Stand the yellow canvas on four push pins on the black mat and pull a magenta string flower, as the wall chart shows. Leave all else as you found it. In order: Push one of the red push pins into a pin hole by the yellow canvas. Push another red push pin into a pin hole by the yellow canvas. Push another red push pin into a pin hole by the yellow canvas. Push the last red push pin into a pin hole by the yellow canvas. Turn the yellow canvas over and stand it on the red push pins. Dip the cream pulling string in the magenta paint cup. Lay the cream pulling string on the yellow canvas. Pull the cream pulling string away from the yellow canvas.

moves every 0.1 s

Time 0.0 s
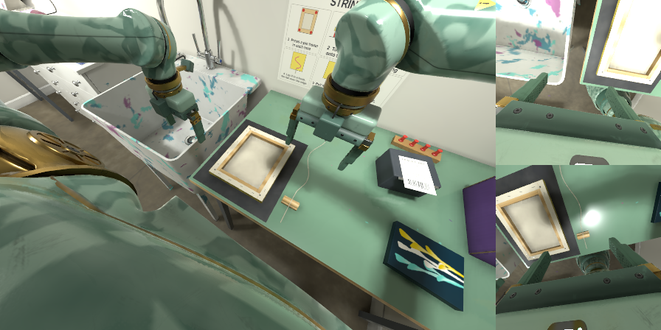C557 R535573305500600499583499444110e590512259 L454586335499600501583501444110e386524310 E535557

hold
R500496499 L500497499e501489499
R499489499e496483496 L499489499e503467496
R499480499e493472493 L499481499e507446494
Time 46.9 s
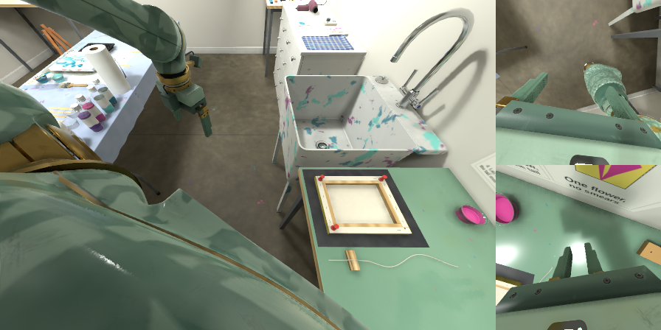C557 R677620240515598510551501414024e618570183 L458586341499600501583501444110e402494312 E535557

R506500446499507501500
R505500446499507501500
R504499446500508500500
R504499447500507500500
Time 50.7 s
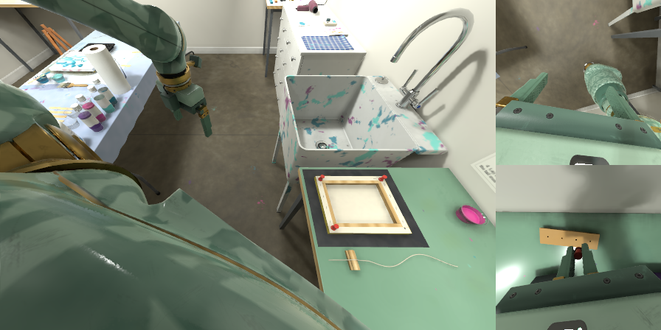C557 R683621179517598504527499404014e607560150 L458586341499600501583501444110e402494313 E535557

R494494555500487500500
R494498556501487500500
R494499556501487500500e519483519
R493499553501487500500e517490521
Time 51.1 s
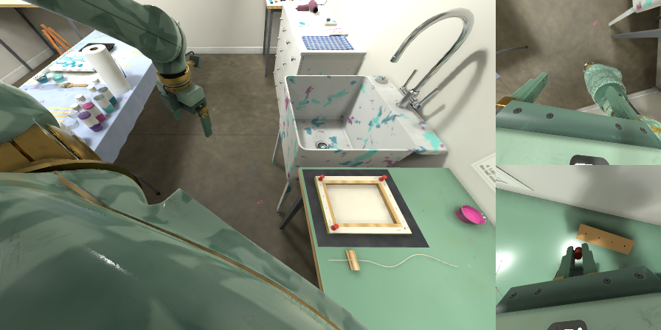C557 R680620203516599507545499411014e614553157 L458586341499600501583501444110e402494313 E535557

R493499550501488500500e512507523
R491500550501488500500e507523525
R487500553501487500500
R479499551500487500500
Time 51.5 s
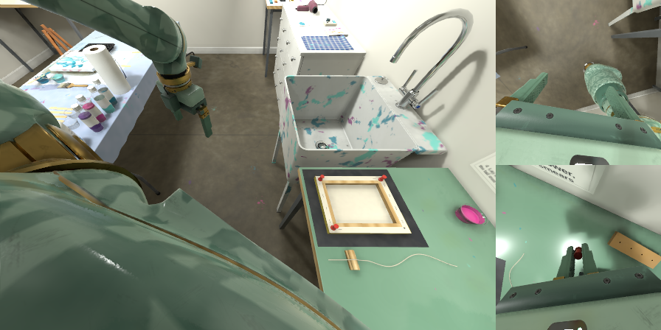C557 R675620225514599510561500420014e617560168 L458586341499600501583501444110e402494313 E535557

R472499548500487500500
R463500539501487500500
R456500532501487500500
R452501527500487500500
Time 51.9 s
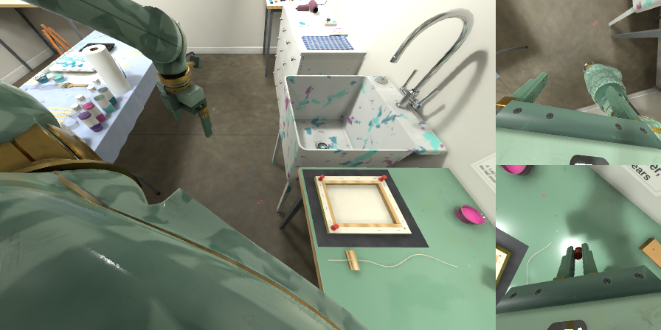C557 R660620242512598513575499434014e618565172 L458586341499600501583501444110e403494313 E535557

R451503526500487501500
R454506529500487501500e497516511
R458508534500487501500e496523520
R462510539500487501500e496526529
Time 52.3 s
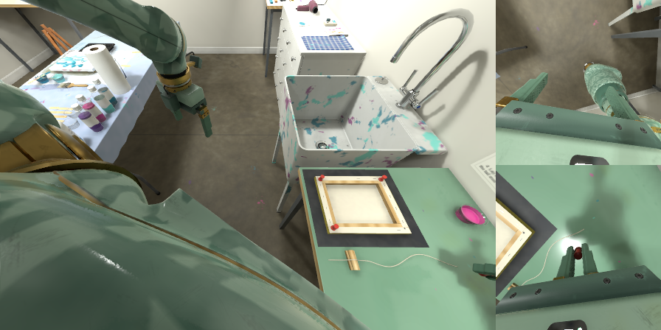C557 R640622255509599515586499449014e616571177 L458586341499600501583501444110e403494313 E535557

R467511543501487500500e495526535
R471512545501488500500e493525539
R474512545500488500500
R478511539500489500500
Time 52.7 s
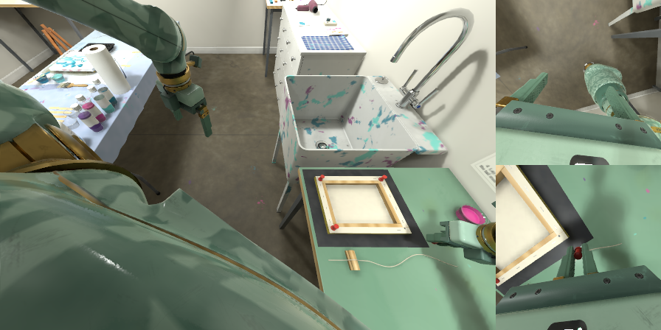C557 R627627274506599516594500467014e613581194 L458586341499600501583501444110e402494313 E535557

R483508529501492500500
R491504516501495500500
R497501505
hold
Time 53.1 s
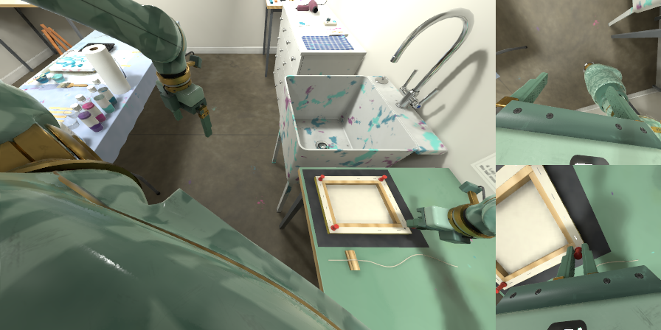C557 R622629282504598517597500475014e611584201 L458586341499600501583501444110e402494313 E535557

R500500499
hold
R499504500
R498508499
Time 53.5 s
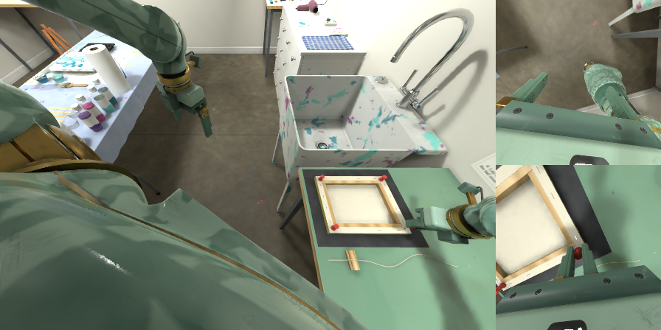C557 R622630282504598517597500475014e611584201 L458586341499600501583501444110e402494313 E535557

R498510499
R499508500
R500506500
R500505499
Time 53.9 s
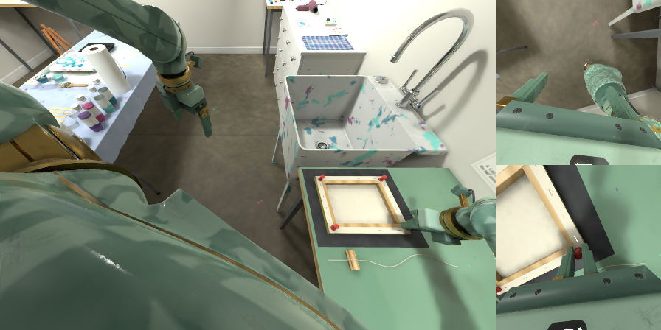C557 R621634282504598517597500475014e610586201 L458586341499600501583501444110e402494313 E535557

R500503499
R500502499
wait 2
R500505499
R500509499
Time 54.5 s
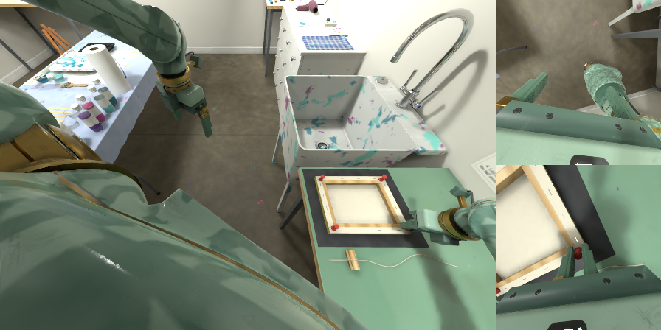C557 R622635282504598518597500475014e610586201 L458586341499600501583501444110e403494313 E535557

R500512499
R500513499
R500512499499500500500
hold
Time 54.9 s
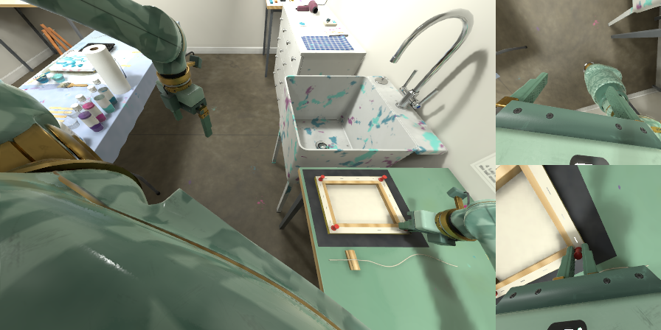C557 R622636282505598518597500475014e610587201 L458586341499600501583501444110e403494313 E535557

hold
R500504499
R498500500
R489500502
R478499506
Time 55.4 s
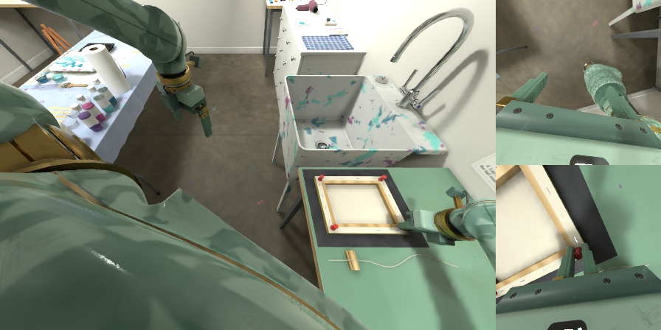C557 R620636282505598517597500474014e609587201 L458586341499600501583501444110e402494313 E535557

R472500508
R471500508
R470500508e491509508
R471500508e490509509
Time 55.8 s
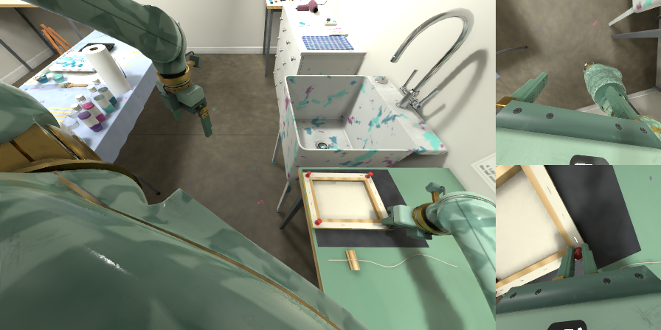C557 R608636285505598517597500474014e606590204 L458586341499600501583501444110e402494313 E535557

R473500508
R476500507
R485500504
R495500501
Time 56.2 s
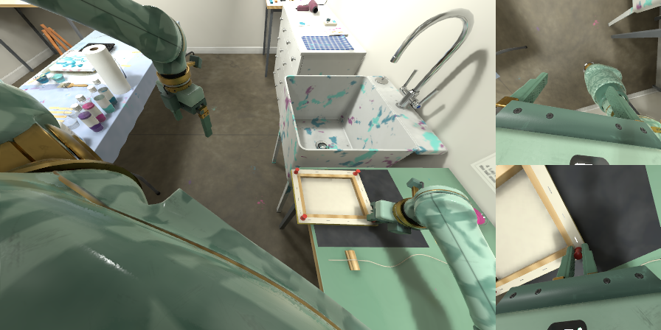C557 R598636288505598517597500474014e603592207 L458586341499600501583501444110e403494313 E535557

hold
hold
R500500499500500500510
hold
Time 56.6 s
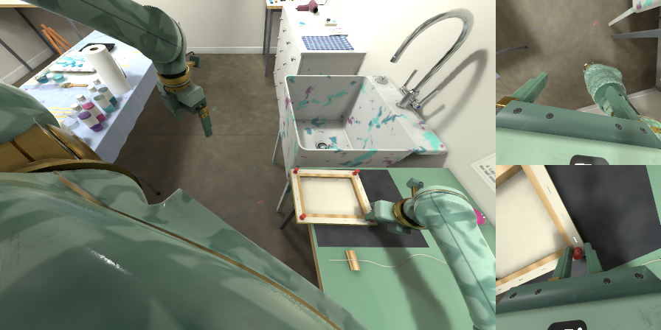C557 R598636288505598517597500474024e603592207 L458586341499600501583501444110e402494313 E535557

hold
hold
R500493500
R500479500
R500463500500500500515
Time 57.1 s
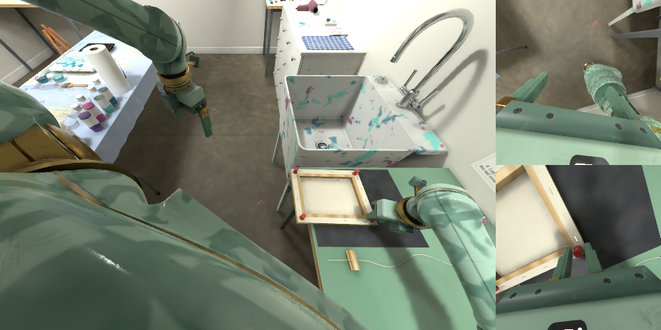C557 R598632288505598517597500475024e605591208 L458586341499600501583501444110e402494313 E535557

R500451500
R500450500500500500510
R500459500
R500473500
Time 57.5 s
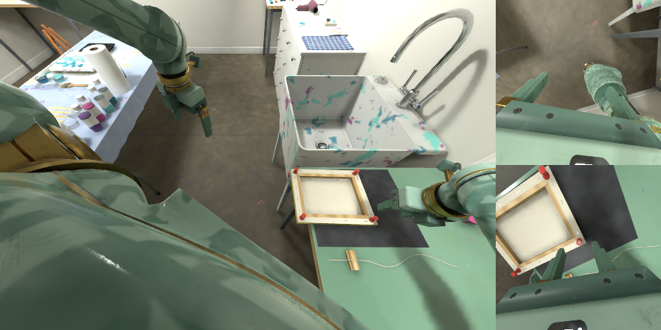C557 R598613288505598517597500475049e612581211 L458586341499600501583501444110e403494313 E535557

hold
R500497500
Re498503501
hold
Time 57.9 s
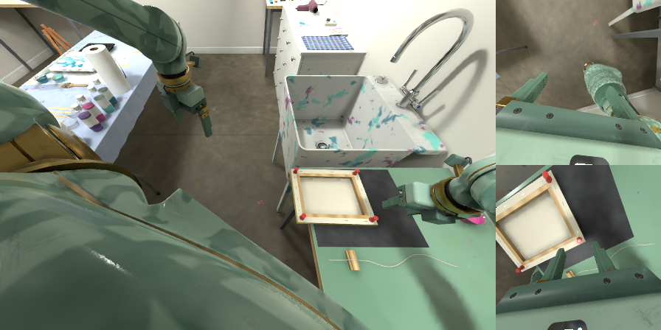C557 R598610288505598517597500475049e613579212 L458586341499600501583501444110e402494313 E535557

hold
hold
hold
R503501501500501498500
R507504504500501495500
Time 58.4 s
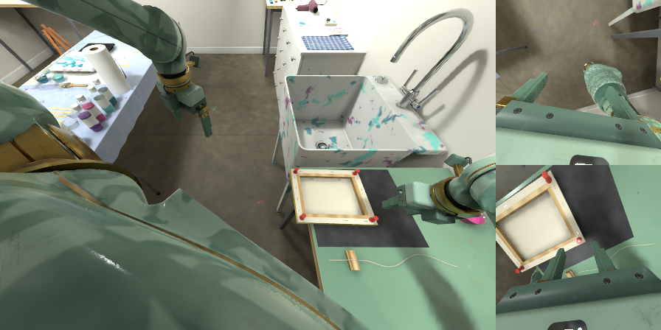C557 R599610288506598517597499474049e613580213 L458586341499600501583501444110e402494313 E535557

R512508507500500492500
R517510509500500488500e491510506
R521511510500501484500e488513508
R524512510499501481500e486514509
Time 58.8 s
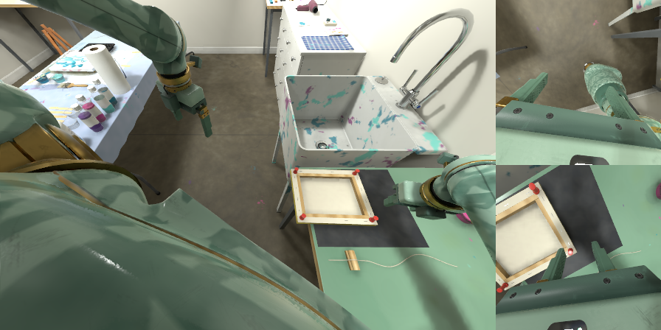C557 R606615292522596517595483473049e610583216 L458586341499600501583501444110e402494313 E535557

R525512510498501478500e484516510
R526509508497501476500e482517511
R525506506495501474500e479518511
R522501504494501472500e477517512
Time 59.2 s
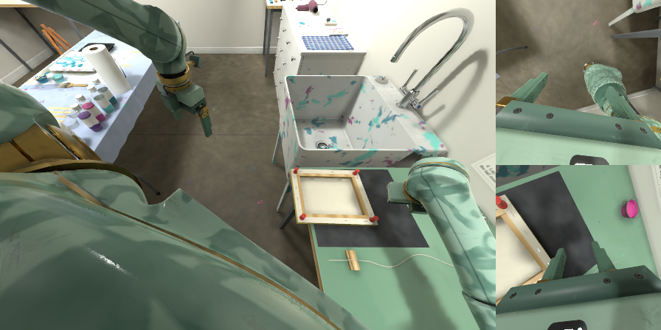C557 R616619296553584512583451474049e602590220 L458586341499600501583501444110e402494312 E535557

R517497501492501471500e475517511
R512492499491501470500e474516511
R506487498490502470500e473515510
R500483498490502471500e473514510
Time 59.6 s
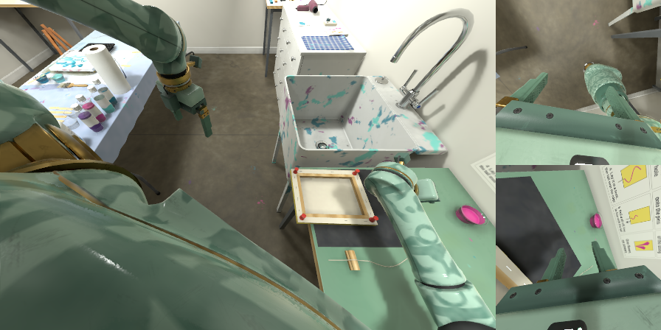C557 R622616296583556502555419481049e591597225 L458586341499600501583501444110e402494313 E535557

R494481498490502473500e474513509
R489479497490502475500e476511507
R485479497491502478500e478509506
R483480498492502480500e480507505
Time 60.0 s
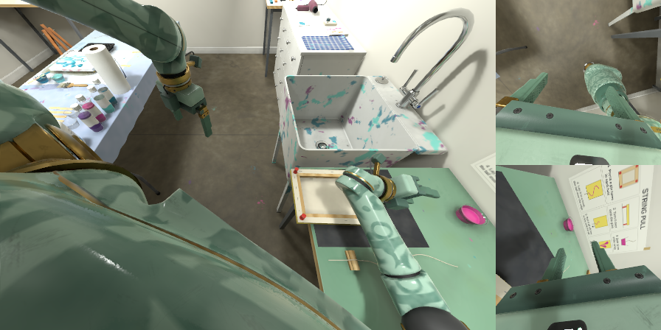C557 R618608296597522495522403492049e581601228 L458586341499600501583501444110e402494313 E535557

R484482498493502483500e483505505
R486486498495502487500e487504503
R489490499497501491500e490503502
R494494499498501495500
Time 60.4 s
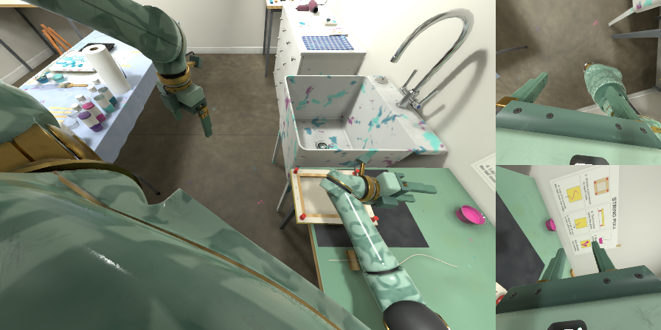C557 R613602295600503492503400499049e575603229 L458586341499600501583501444110e403494313 E535557

hold
hold
R500500500
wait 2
B499503501
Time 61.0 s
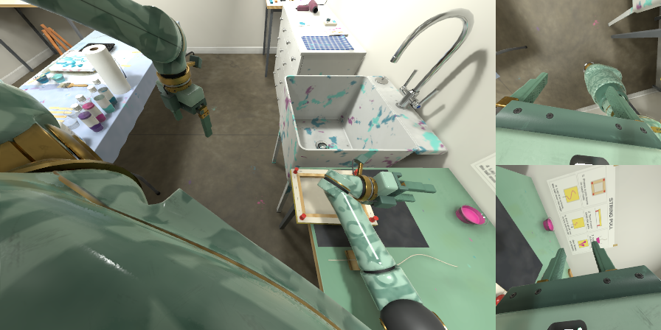C557 R612601295600501491501400500049e574603230 L458586341499600501583501444110e403494313 E535557

B496507502
R499499500500500499500 B494512502
B491518502
B489523503
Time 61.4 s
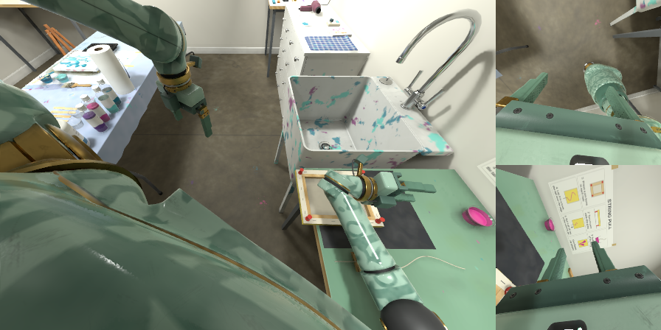C557 R612601295600500491500400500049e574603230 L458586341499600501583501444110e402494313 E535557

B487527504
B485531505
B483534506
B481537506
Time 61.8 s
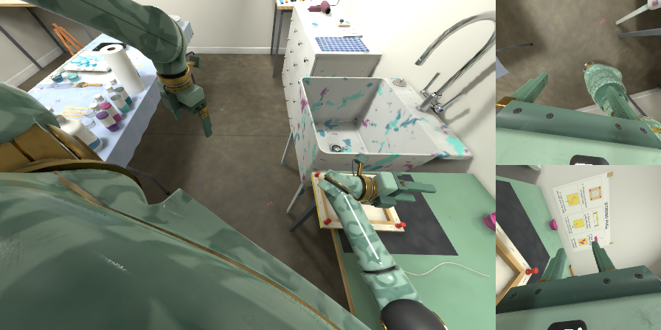C557 R612601295600500491500400500049e574603230 L458586341499600501583501444110e402494313 E535557

B481540506
B480542506
B479542507
B479541507
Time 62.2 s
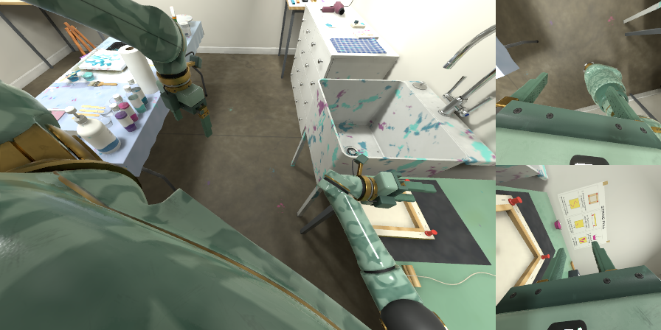C557 R612601295600500491500400500049e572603230 L458586341499600501583501444110e400494312 E535557

B480541506
B481540506
B482538506
B483535505
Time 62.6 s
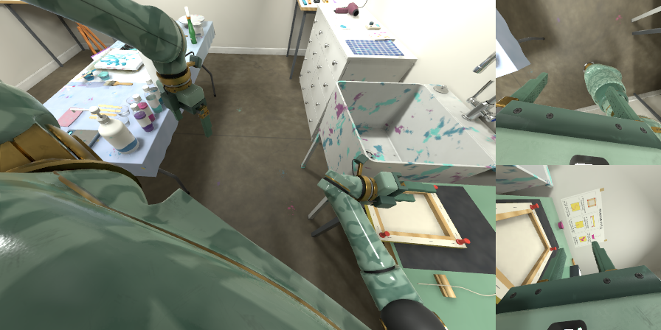C557 R612601295600500491500400500049e575603229 L458586341499600501583501444110e403494312 E535557

B484531505
B486527504
B489523504
B491519503
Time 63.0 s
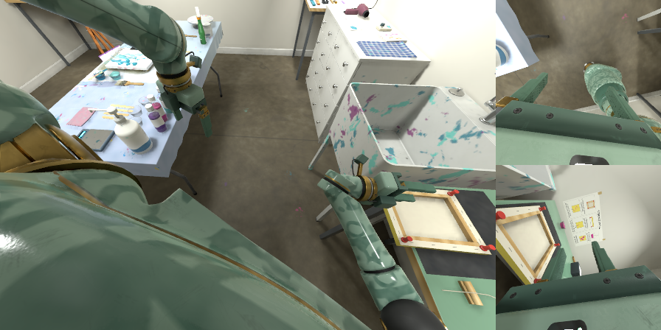C557 R612601295600500491500400500049e574603230 L458586341499600501583501444110e401494313 E535557

B494514502
B496508501
hold
R501500499
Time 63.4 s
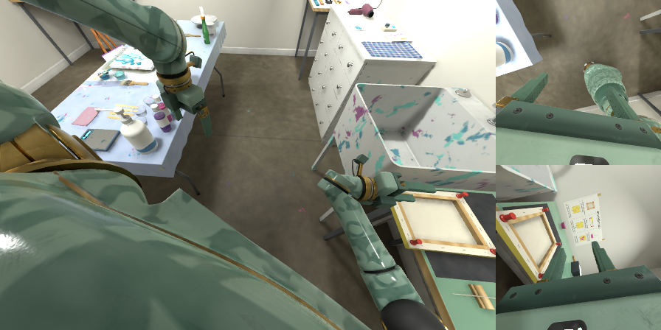C557 R612601295600500491500400500049e575603230 L458586341499600501583501444110e403494313 E535557

hold
hold
hold
hold
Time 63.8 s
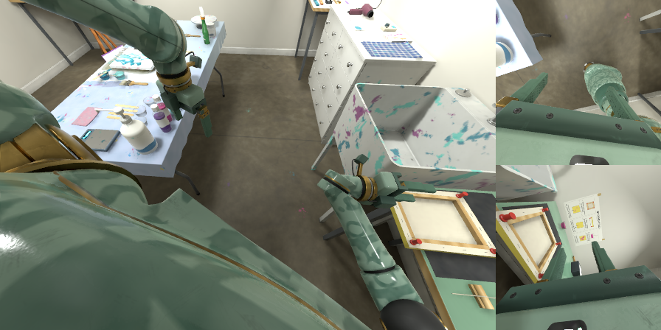C557 R612601295600500491500400500049e575603230 L458586341499600501583501444110e403494313 E535557

hold
E497500
E482500
E456499
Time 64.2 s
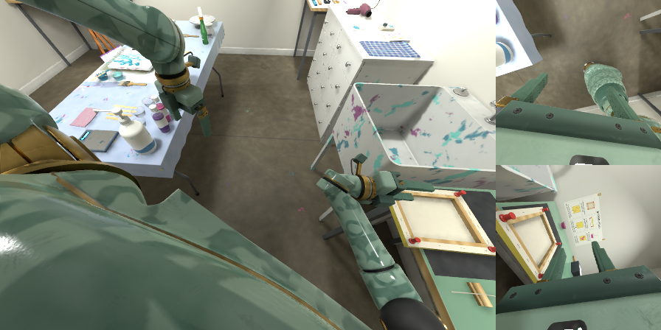C557 R611601297600500493500400500049e574603231 L456586340499600501584501446110e401494311 E533557

E424498
E393498
E368497
E350497
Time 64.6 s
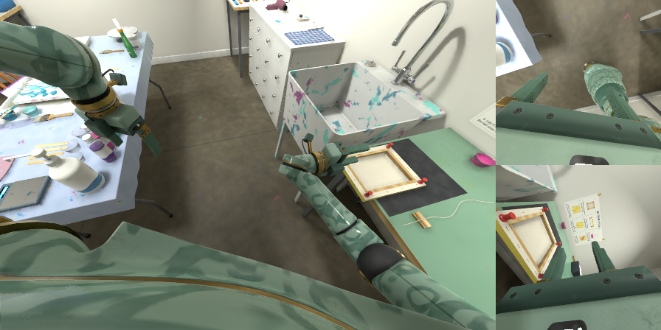C556 R577601335595500532500400500049e569603260 L417586315499600501598501483110e378494267 E511556

E342497
E343497
E354497
E373497
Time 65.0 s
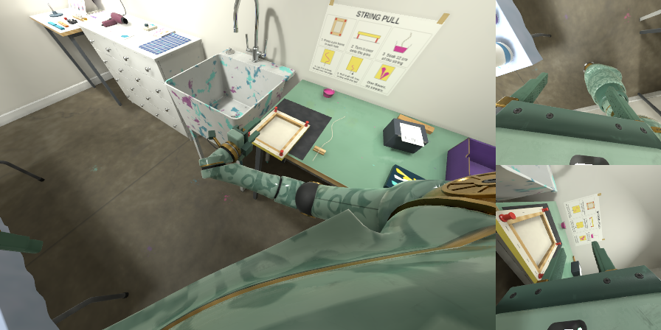C555 R506601361561500579500400500049e542604294 L385587254499600500591501541110e380494193 E477556

E400498
E434499
hold
hold
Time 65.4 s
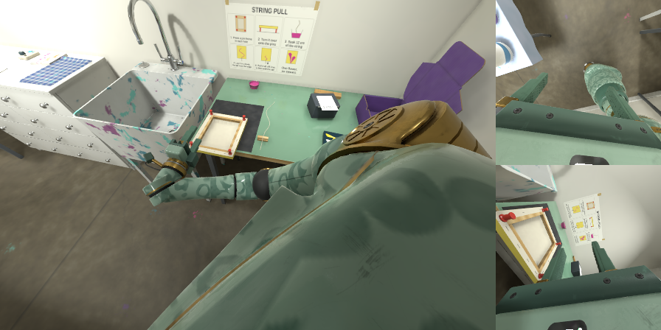C555 R452601352522500598500400500049e512604306 L387587205499600499566501575110e407495146 E452555

hold
hold
hold
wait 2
R501514500
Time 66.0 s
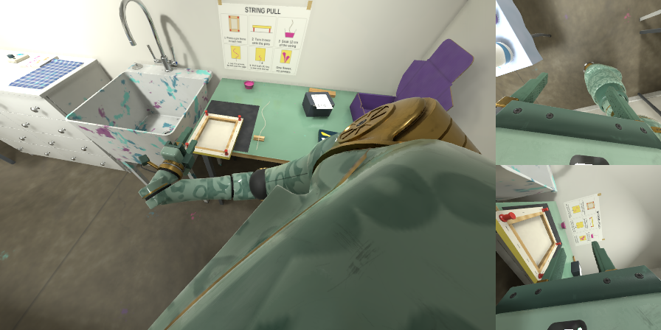C555 R450601351521500598500400500049e511604306 L387587203499600499565501576110e409495145 E451555

R501530501
R502543501
R502551501
R502555500
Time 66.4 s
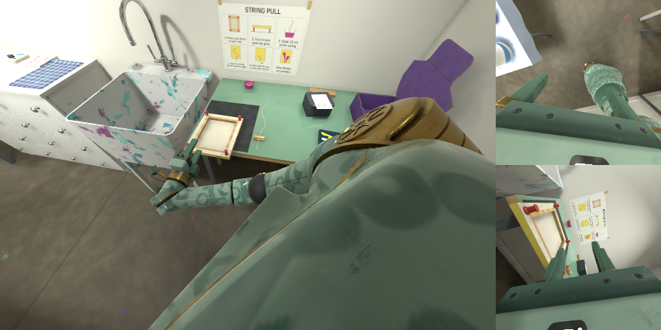C555 R451616351521499598500400499049e510605302 L387587203499600499565501576110e409495145 E451555

R502554501e487498490
R502544501e485495493
R502532501
R501518500
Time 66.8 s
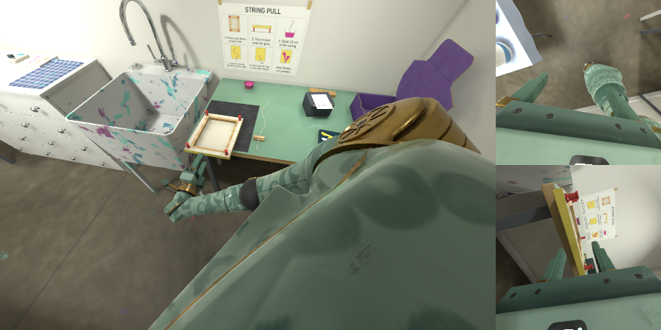C555 R452638352521499598500400499049e504603297 L387587203499600499565501576110e409495145 E451555

hold
hold
hold
R502499511499500500495
